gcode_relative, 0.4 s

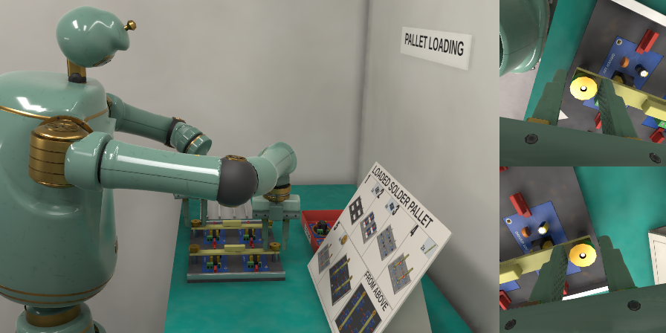R 532 -39 53, 0 -1 -100, 98 -20 0, 34. L 354 138 53, 0 0 -100, 100 6 0, 34. Base. Camera 254 -1261 611, 17 95 -28, 99 -17 1

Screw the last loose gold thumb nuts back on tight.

T1 G91 G1 X0.2 Y-0.8 Z-0.4 A0.1 B0.1 C47.7 S34.1
T2 G91 G1 X0.0 Y0.0 Z0.0 A0.1 B0.1 C47.5 S33.6
